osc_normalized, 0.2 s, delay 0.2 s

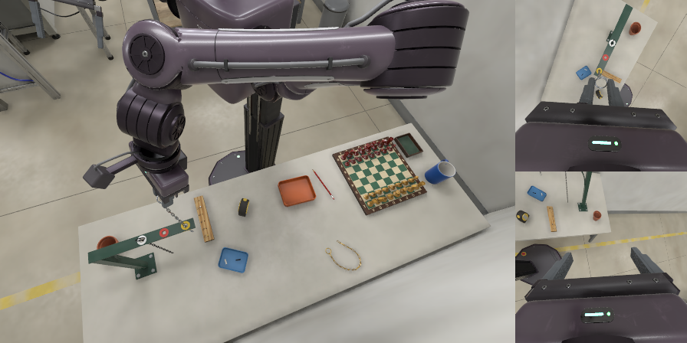R 384 -205 612, 51 36 -78, 84 -41 36, 110. L 417 287 568, 28 1 -96, 3 -100 -1, 23. Base. Camera 383 522 1025, -29 -32 -90, -78 63 3

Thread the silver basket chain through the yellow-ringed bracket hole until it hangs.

[0.002, -0.001, -0.001, 0.000, 0.000, 0.000, -1.00, 0.002, 0.006, -0.247, -0.013, 0.057, 0.014, 1.00, 0.000, 0.000, 0.000]
